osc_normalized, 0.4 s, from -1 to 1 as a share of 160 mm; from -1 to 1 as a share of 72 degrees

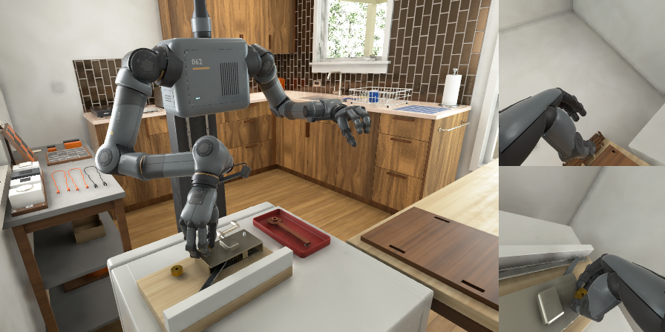R 496 -261 79, 2 1 -100, 60 -80 1, 22, tips 19 28 123, 25 64 124, 6 69 125, -14 43 56. L 509 250 254, 70 -30 -65, -60 26 -76, 48, tips 17 -15 124, 26 -79 125, 6 -79 125, -13 -40 66. Camera 1047 -506 482, -78 53 -33, 57 82 -4

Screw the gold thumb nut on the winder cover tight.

[-0.015, -0.006, -0.008, -0.003, 0.002, 0.118, 0.28, -0.007, -0.031, 0.000, 0.007, 0.036, 0.006, 0.000, 0.009, 0.000, 0.001, -0.016, 0.056, 0.000, -0.001, 0.000, 0.000, 0.000, 0.000, 0.00, 0.000, 0.000, 0.000, 0.000, 0.000, 0.000, 0.000, 0.000, 0.000, 0.000, 0.000, 0.000]
